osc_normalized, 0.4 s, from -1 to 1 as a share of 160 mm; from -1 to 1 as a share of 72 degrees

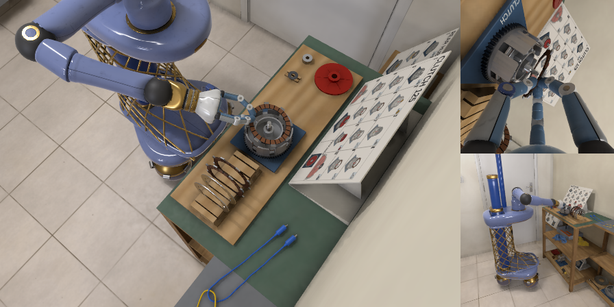R 539 -107 935, 82 48 -32, 29 13 95, 0, tips 0 -8 147, 6 5 147, -7 5 147. Base. Camera 858 -518 1838, -29 29 -91, 78 63 -5

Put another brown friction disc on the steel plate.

[0.001, 0.001, -0.098, 0.001, -0.010, 0.000, 0.80, 0.000, 0.000, 0.000, 0.000, 0.000, 0.000, 0.000, 0.000, 0.000, 0.000, 0.000, 0.000]
